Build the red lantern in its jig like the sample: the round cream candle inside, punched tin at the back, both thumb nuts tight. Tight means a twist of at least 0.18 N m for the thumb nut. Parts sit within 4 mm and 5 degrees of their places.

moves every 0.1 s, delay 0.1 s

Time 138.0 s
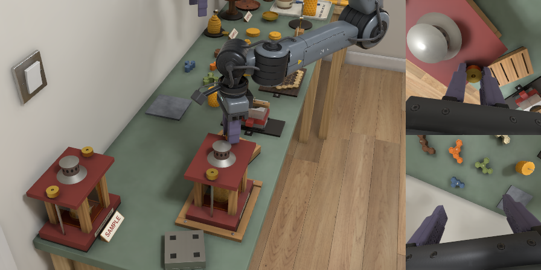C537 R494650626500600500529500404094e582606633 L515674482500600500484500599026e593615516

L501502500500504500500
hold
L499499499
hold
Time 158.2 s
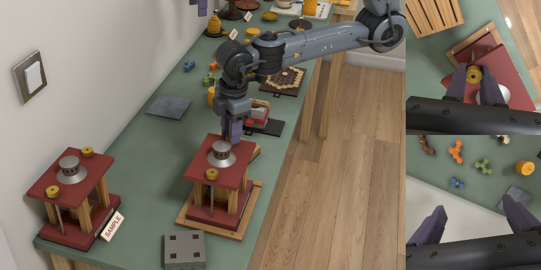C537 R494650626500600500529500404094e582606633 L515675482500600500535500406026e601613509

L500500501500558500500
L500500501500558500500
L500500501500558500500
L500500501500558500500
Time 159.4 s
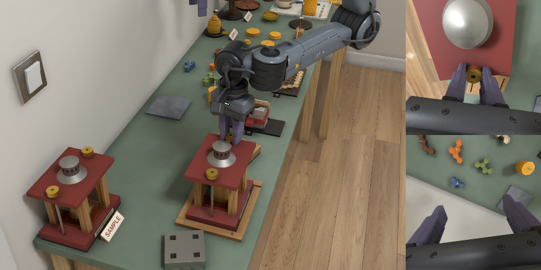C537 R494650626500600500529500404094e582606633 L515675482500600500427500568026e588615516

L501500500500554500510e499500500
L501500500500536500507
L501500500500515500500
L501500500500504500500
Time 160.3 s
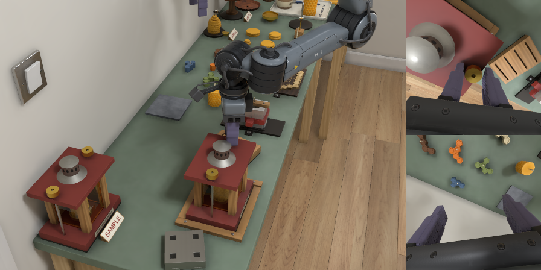C537 R494650626500600500529500404094e582606633 L515675482500600500497500600033e586615517

L500500500500451500500
L501500500500443500500
L500500500500442500500
L500500500500442500500
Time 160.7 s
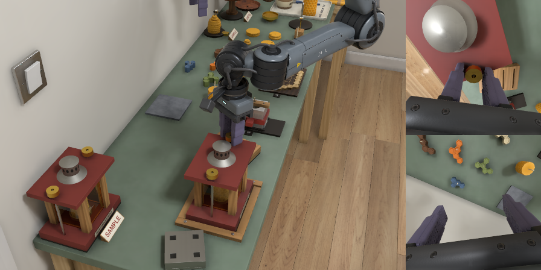C537 R494650626500600500529500404094e582606633 L515675482500600500433500574033e591615516

L500500501499442500500
L500500501499442500500
L500499500500442500500
L500500500500442500500
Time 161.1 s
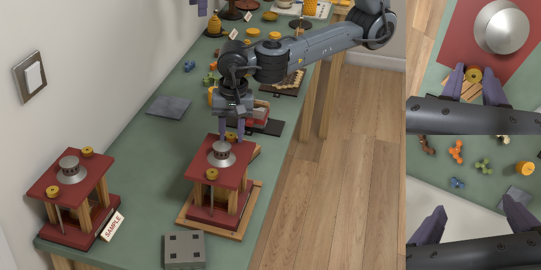C537 R494650626500600500529500404094e582606633 L515675482500600500400500494033e597614513

L500500500500442500500
L500500499500442500500
L500500500500442500500
L500500500499442500500
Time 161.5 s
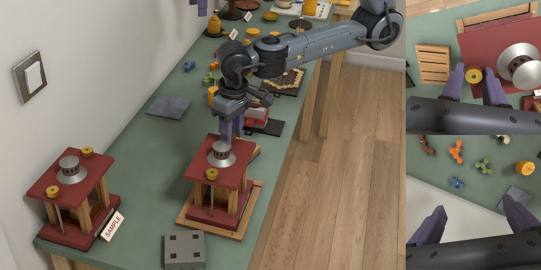C537 R494650626500600500529500404094e582606633 L515675482500600500452500413033e600613511

L500500500500442500500
L500500500500443500500
L499500501500443500500
L500500499500442500500
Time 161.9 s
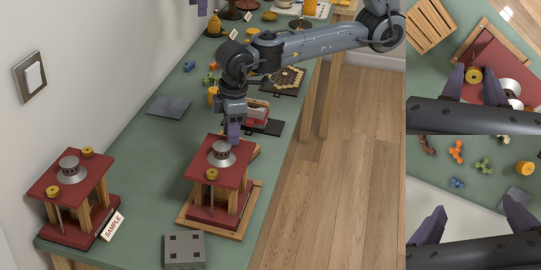C537 R494650626500600500529500404094e582606633 L515675483500600500537500407033e601614507

L500500499500442500500
L500500500500442500500
L500500500500442500500
L500500500500442500500
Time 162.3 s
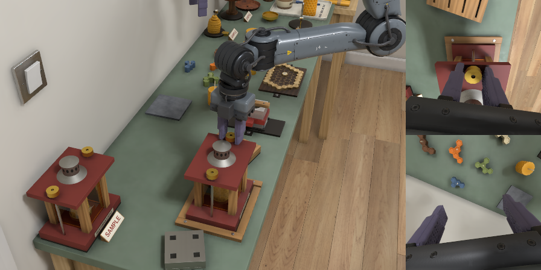C537 R494650626500600500529500404094e582606633 L515675482500600500592500461033e600614505

L500500500500442500500e491503485
L500500500500442499500
L500499500500442500500
L500500500500443500500
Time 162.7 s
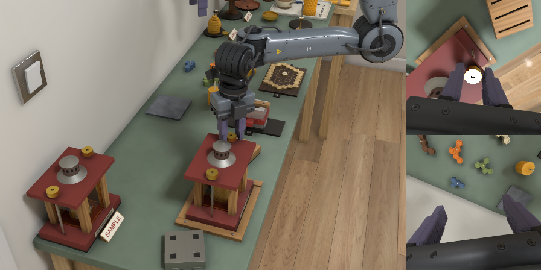C537 R494650626500600500529500404094e582606633 L515675482500600500582500557033e596615498

L500501501500443500500e493500494
L500500499500442500500e498500498
L501500499500446500481e500500499
L500500500500464500500
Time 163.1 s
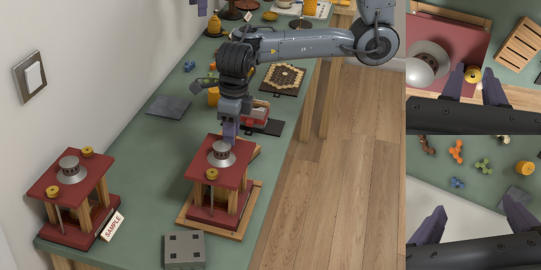C537 R494651626500600500529500404094e582606633 L515675482500600500520500598033e594615496

L499500500500485500500
L500500500500496500500
hold
hold
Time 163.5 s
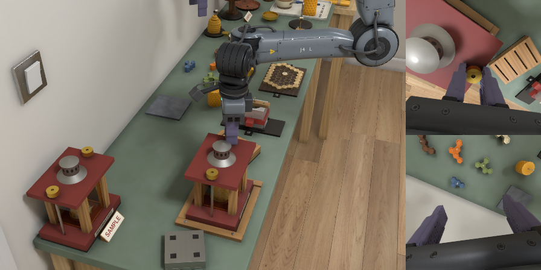C537 R494650626500600500529500404094e582606633 L515675482500600500497500600026e593615496

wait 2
L501500501501525499500
L501500501500549499500
L501500500500557500500
L501500500500559500500
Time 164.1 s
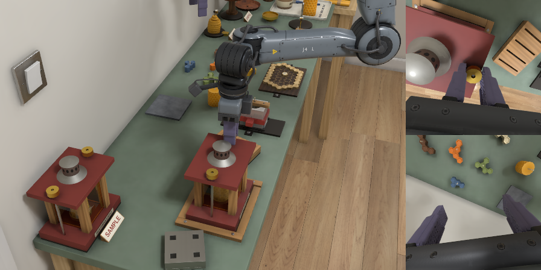C537 R494650626500600500529500404094e582606633 L515675482500600500533500594026e595615497

L501500500500559500500
L501500500500559500500
L500500500500559500500
L500500500500559500500
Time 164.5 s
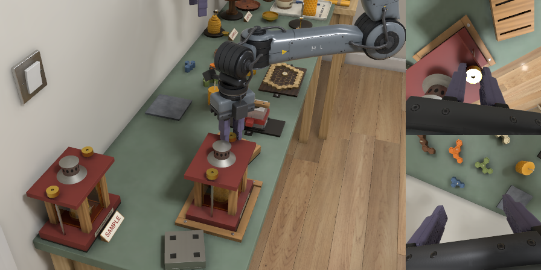C537 R494650626500600500529500404094e582606633 L515675482500600500597500523026e600614504

L500500500500559500500
L500500500500558500500
L500500500500558500500
L500500500500558500500
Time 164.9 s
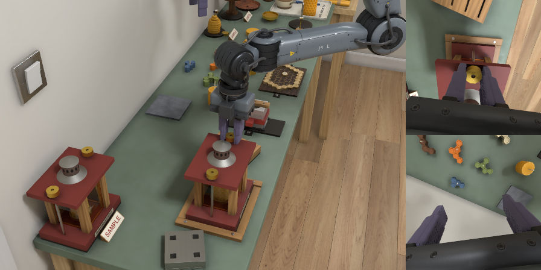C537 R494650626500600500529500404094e582606633 L515675482500600500579500438026e601614508

L500500500500558500500
L500500500500558500500
L500500500500558500500
L500500500500558500500
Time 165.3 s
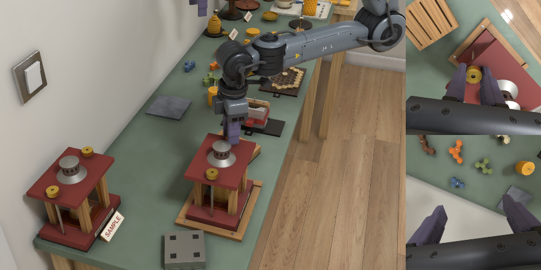C537 R494650626500600500529500404094e582606633 L515675482500600500513500401026e601614510

L500500500500558500500
L500500500500559500500
L500500500500559500500
L500500500500559500500
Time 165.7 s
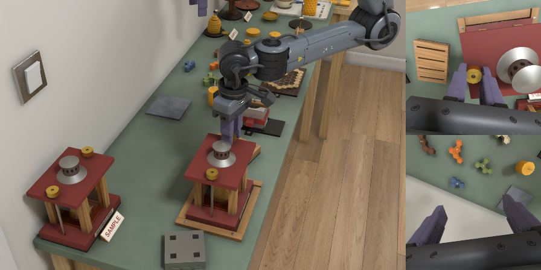C537 R494650626500600500529500404094e582606633 L515675482500600500431500428025e598614513

L500500500500559500500
L500500501500559500500
L500500501500560500500
L500500500500556500500
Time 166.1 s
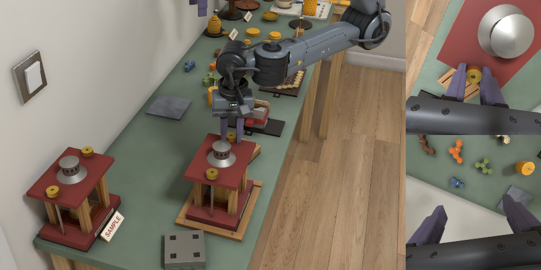C537 R494650626500600500529500404094e582606633 L515675482500600500402500518027e592615515

L500500500500538500500
L500500500500518500500
L500500500500506500500
hold
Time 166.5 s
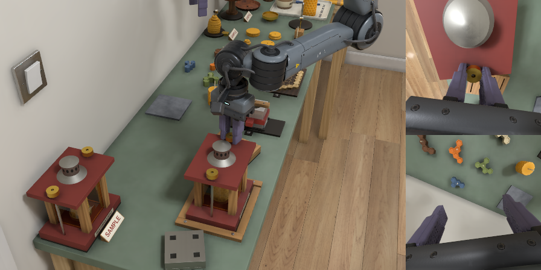C537 R494650626500600500529500404094e582606633 L515675482500600500420500560025e590615515

hold
hold
hold
L499500499
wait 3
Le505500499
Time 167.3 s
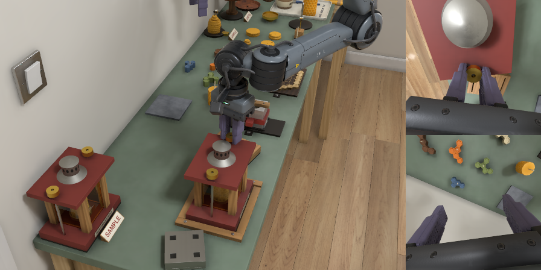C537 R494650626500600500529500404094e582606633 L515675482500600500421500561025e589615516

Le511499497
Le512498496
Le512498496
Le511498496
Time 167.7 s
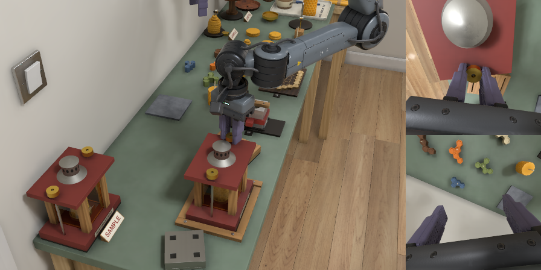C537 R494650626500600500529500404094e582606633 L515675482501600500421500561025e593615515

Le510498496
Le509498496
L499500499500501501510e508498497
L499500499500501501509e505499498
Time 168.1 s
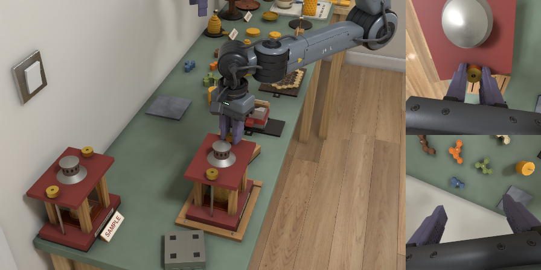C537 R494650626500600500529500404094e582606633 L515675482500600500421500561025e598614513

L499499499
hold
hold
hold
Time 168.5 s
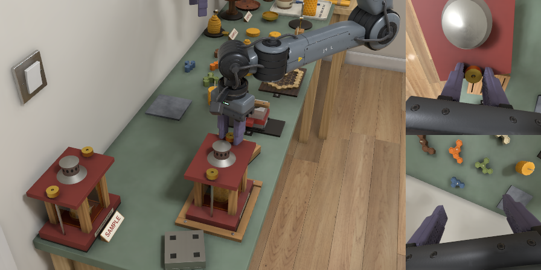C537 R494650626500600500529500404094e582606633 L514675482500600500421500562034e598614513

hold
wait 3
L500497500
L500488500
L500480499500497500500
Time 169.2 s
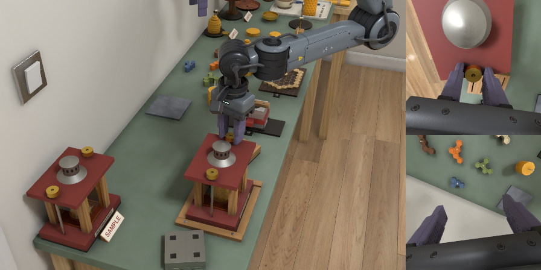C537 R494650626500600500529500404094e582606633 L515674482500600500421500562034e598614513

L498478494500487500500
L495479489500474500507
L491485483500462499500
L489492480500454499500
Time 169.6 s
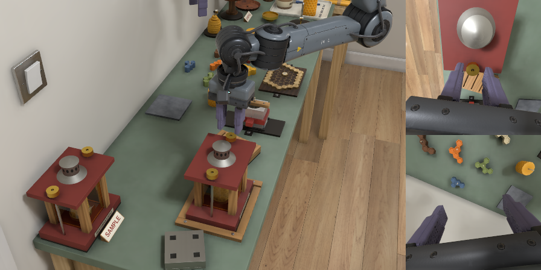C537 R494650626500600500529500404094e582606633 L512664478500600500404500529034e594615516

L488497479500451500500
L488499479500450500500
L488499479500450500500
L488499479499450500500
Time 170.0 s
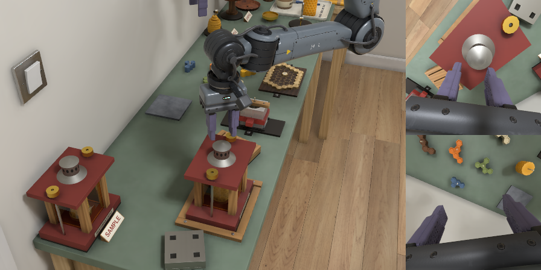C537 R494650626500600500529500404094e582606633 L508663469500600501407500463041e589616511

L489499479499451500500
L491499478500451500500
L493500478500450500500
L495502477500450500500
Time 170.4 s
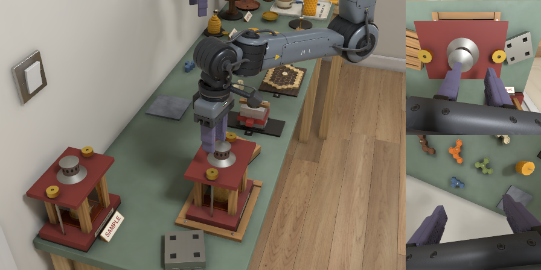C537 R494650626500600500529500404094e582606633 L503663459500600500468500405041e582617501

L497507477500452500500
L499511478500456500500
L502512484500468500500
L502511490499481500500
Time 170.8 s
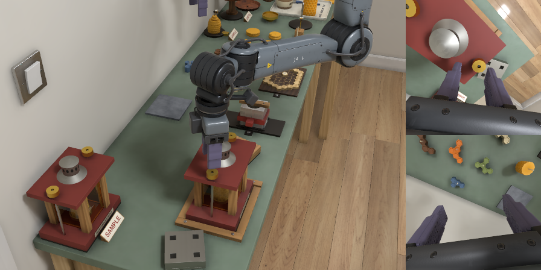C537 R494650626500600500529500404094e582606633 L502667450500600500530501405041e578617497

L501507496499492500500
L500502499
L500500500500500500500
hold
L500501500
L500504500
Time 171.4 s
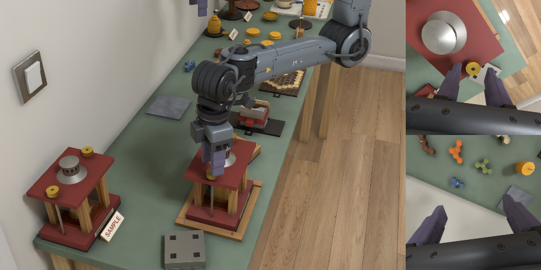C537 R494650626500600500529500404094e582606633 L503669448500600500538500407041e578617497

L499507500
L499509500
L500510500
L500510500
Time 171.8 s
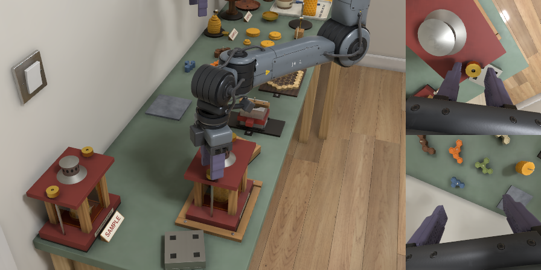C537 R494650626500600500529500404094e582606633 L502671448500600500537500407041e577617498

L500508500500500500474
L500505500
hold
L500501500
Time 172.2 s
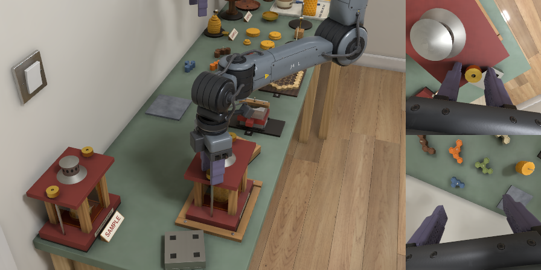C537 R494650626500600500529500404094e582606633 L502675448500600500537500407034e576617499

hold
hold
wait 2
L500500500500524500500
L500500500500547500500
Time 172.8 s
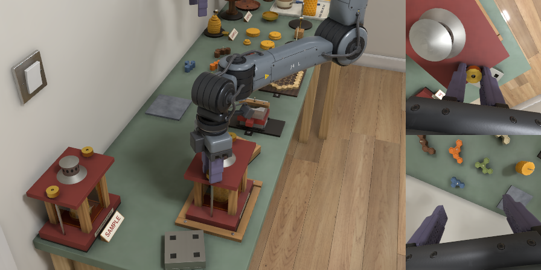C537 R494650626500600500529500404094e582606633 L502675448500600500523500403026e576617499

L500500500500554500500
L500500500500555500500
L500500500500555500500
L500500500500555500500
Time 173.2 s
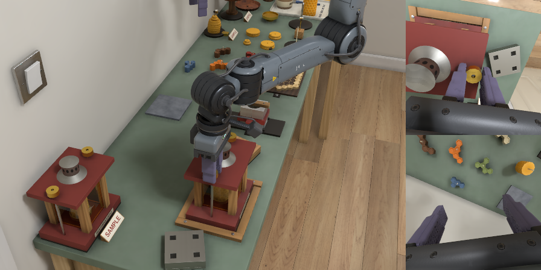C537 R494650626500600500529500404094e582606633 L502675448500600500453500412026e576617501

L500500500500555500500
L500500500500555500500
L500500500500555500500
L500500500500555500500
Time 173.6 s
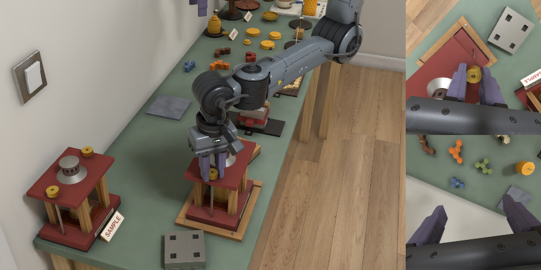C537 R494650626500600500529500404094e582606633 L502675448500600500403500476025e575617502

L500500500500555500500e497500498
L500500500500555500500
L500500500500556500500
L500500500500557500500
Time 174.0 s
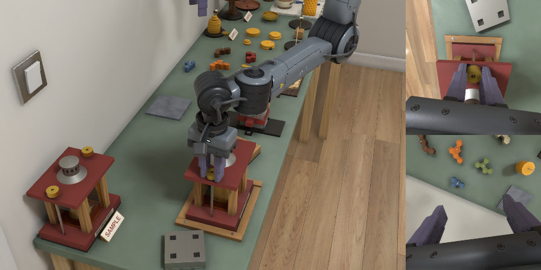C537 R494650626500600500529500404094e582606633 L502675448500600500417500555025e573617501

L500500500500557500500
L500500499500553500500
L500500499500535500500
L500500500500516500500
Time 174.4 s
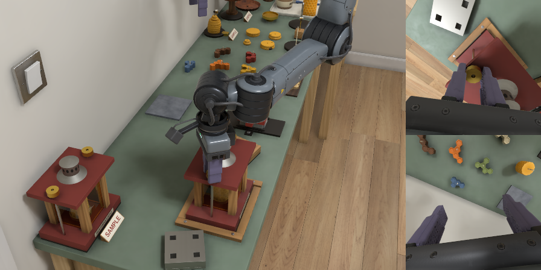C537 R494650626500600500529500404094e582606633 L502675448500600500484500599026e568616498

hold
hold
L500500500500514500500
L500500500500527500500
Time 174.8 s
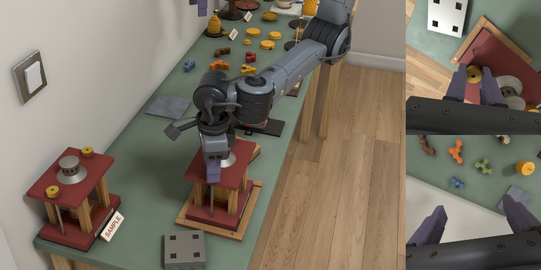C537 R494650626500600500529500404094e582606633 L502675448500600500491500600026e568616498

L500500499500521500500
L500500500500511500500
hold
L500500500500503499500
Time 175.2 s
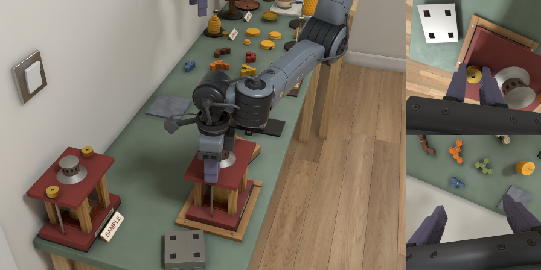C537 R494650626500600500529500404094e582606633 L502675448499600500516500599025e566616497

hold
hold
L500500500500501500510
L500500500500501500508
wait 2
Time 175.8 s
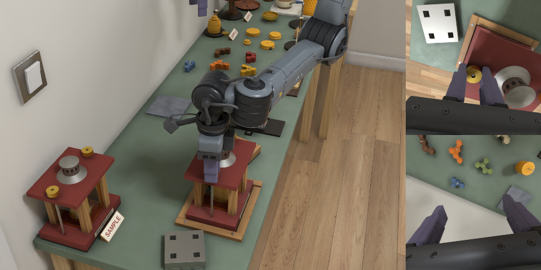C537 R494650626500600500529500404094e582606633 L502675448500600500517500598029e566616497

hold
hold
L500499500
hold
